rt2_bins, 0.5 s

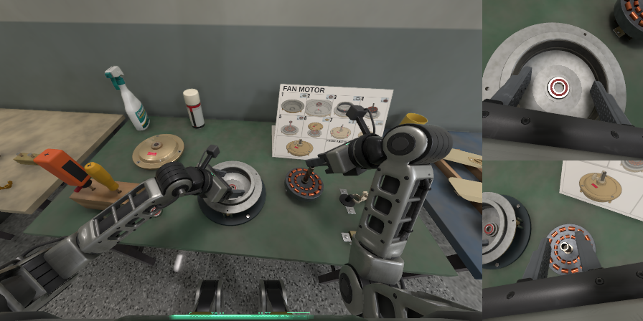R 417 -212 160, 54 29 -79, 47 -89 0, 36. L 406 32 60, 44 -53 -73, -76 -64 1, 86. Base. Head 0 49. Camera 118 0 496, 66 0 -75, 0 -100 0

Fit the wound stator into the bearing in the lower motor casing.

0 129 130 95 128 128 130 172 122 148 169 129 129 157 56 128 128 128 128 128
